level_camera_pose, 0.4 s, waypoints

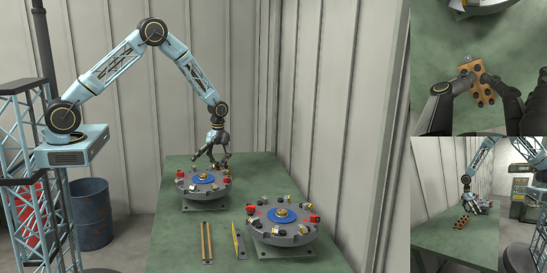R 49 652 1596, 0 100 -1, -93 0 36, 8, tips 0 -17 176, 30 125 157, 0 14 178, -30 125 157. Base. Camera 1595, -1 31 95, 100 3 0
R512663649500600499407500536008t500500500i500500500m500500500r500500500 B500500500

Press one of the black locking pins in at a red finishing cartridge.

R512668649500600499407500536008t500499501
